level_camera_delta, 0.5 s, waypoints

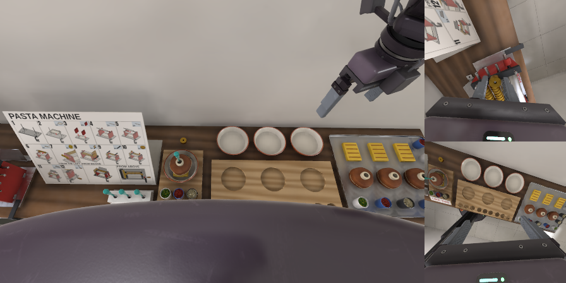R 278 334 259, 0 100 0, 94 0 34, 110. L -728 628 196, -1 100 0, -48 0 -88, 32. Base. Head 0 63. Camera 771, 0 89 45, 100 0 0

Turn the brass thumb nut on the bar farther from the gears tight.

R500500500 L500500500500374501500 B500500500
